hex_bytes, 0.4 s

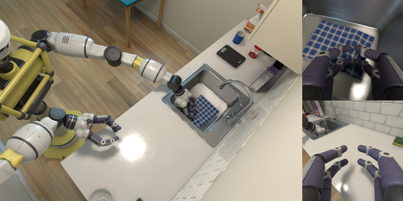R -128 1132 361, 90 42 -11, -12 0 -99, 37, tips 29 -31 234, 29 31 234, -29 31 234, -29 -31 234. L 433 1379 632, 52 79 -32, -53 0 -85, 11, tips 29 19 233, 29 -18 232, -29 -19 233, -29 18 232. Camera 2160, 7 88 47, 100 -8 0

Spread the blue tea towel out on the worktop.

800801800800800800D15800800800800800800800800800800800800801802801800800800EA08007FF7FF8008038088007F7805800821811
